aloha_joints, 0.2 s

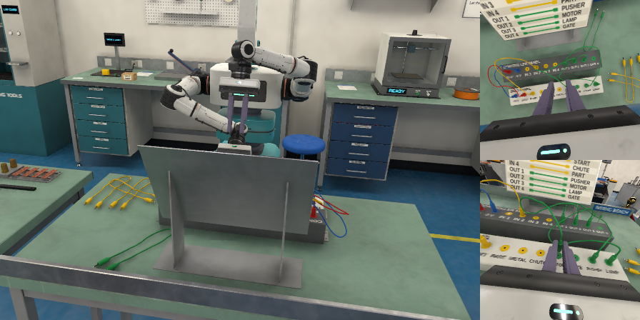R joints 92 5 -116 104 -157 86 116, 568 22 96, 90 1 -44, 2 -100 0, 13. L joints 115 8 -90 55 -85 94 47, 611 56 312, 32 -1 -95, 0 -100 1, 30. Torso joints 359. Base. Camera 1823 280 725, -91 -15 -39, -18 98 3
[2.006, 0.141, -1.566, 0.962, -1.485, 1.641, 0.826, 0.24, 1.612, 0.091, -2.016, 1.820, -2.744, 1.508, 2.025, 0.10, 0.359, 0.000, 0.000, 0.000]

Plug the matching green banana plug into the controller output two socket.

[2.006, 0.141, -1.566, 0.961, -1.485, 1.641, 0.826, 0.24, 1.604, 0.091, -2.022, 1.815, -2.752, 1.506, 2.029, 0.00, 0.359, 0.000, 0.000, 0.000]
